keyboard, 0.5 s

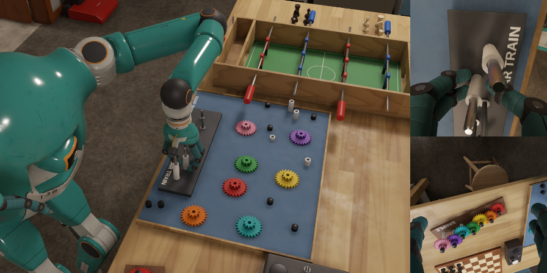R -331 701 455, 26 96 11, 36 -20 91, 126, tips 0 -75 146, 12 74 147, -12 74 147. L -52 904 835, 6 100 0, -96 6 27, 17, tips 0 18 146, 12 -17 147, -12 -16 146. Base. Camera 952, 0 70 72, 100 0 0

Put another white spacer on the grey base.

L> d11 r73 w8 q1 z2 middle 0 -1 0
